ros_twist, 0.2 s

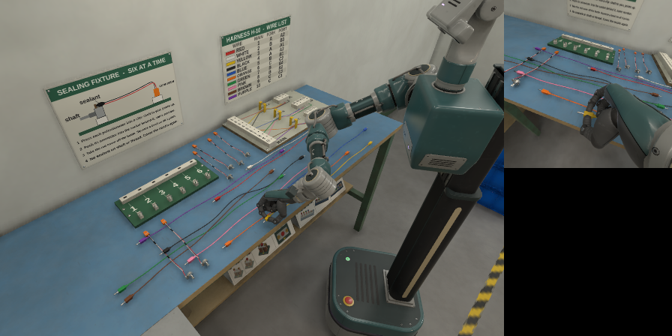R 492 220 837, 25 37 -89, 83 -56 0, 0, tips 18 35 106, 20 56 108, 7 44 64, -9 41 57, -21 41 52. Base. Camera 395 860 1608, 17 -74 -65, -98 -21 -1

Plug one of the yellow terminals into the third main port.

twist: {linear: {x: 0.052, y: -0.156, z: 0.164}, angular: {x: -0.25, y: 0.04, z: 0.28}}
gripper: {position: 0.001}
thumb: {thumb_x: 0.001, thumb_y: 0.005, thumb_z: -0.005}
index: {index_x: 0.000, index_y: -0.011, index_z: -0.004}
middle: {middle_x: 0.000, middle_y: 0.005, middle_z: -0.003}
ring: {ring_x: -0.005, ring_y: 0.004, ring_z: -0.003}
little: {little_x: 0.000, little_y: 0.000, little_z: 0.000}
cmd_vel: {linear: {x: 0.000, y: 0.000}, angular: {z: 0.00}}
